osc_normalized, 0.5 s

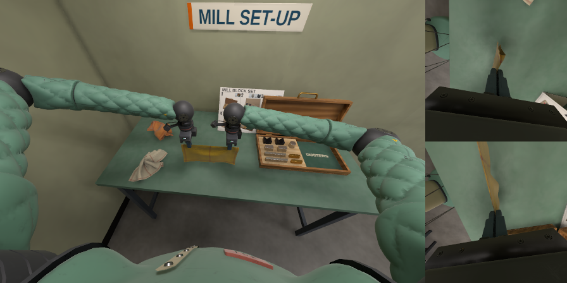R 617 -56 1030, 0 0 -100, 100 0 0, 2. L 621 152 1030, 0 0 -100, 100 0 0, 2. Base. Head 3 47. Camera 145 5 1585, 67 4 -74, 5 -100 0

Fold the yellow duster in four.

[0.028, 0.002, -0.043, 0.000, 0.000, 0.000, 0.99, 0.028, 0.000, -0.043, 0.000, 0.000, 0.000, 1.00, 0.000, 0.000, 0.000, 0.000, 0.000]
